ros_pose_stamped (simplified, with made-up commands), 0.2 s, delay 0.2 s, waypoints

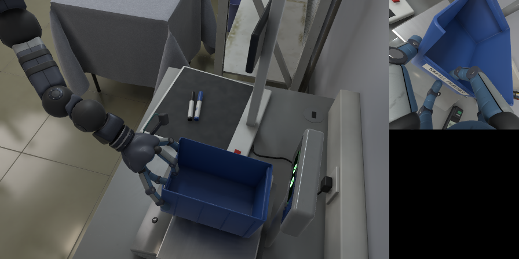R 477 -185 937, 76 -2 -65, 4 -100 7, 145, tips 0 -77 146, -5 0 136, -2 83 146, -48 0 145. Base. Camera 625 -530 1610, -17 58 -79, 96 28 0
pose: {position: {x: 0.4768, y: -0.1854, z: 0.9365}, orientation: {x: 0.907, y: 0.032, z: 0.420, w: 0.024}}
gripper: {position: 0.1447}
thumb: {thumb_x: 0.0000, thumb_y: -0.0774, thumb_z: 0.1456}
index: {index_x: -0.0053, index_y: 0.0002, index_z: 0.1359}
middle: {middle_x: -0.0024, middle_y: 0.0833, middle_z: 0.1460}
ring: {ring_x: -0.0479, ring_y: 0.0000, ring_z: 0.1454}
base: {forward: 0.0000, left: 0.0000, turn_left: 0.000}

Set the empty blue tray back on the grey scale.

pose: {position: {x: 0.4891, y: -0.1996, z: 0.9195}, orientation: {x: 0.908, y: -0.019, z: 0.418, w: 0.008}}
gripper: {position: 0.1307}
thumb: {thumb_x: 0.0000, thumb_y: -0.0676, thumb_z: 0.1476}
index: {index_x: -0.0169, index_y: -0.0005, index_z: 0.1247}
middle: {middle_x: -0.0004, middle_y: 0.0703, middle_z: 0.1500}
ring: {ring_x: -0.0379, ring_y: -0.0010, ring_z: 0.1464}
base: {forward: 0.0000, left: 0.0005, turn_left: 0.000}
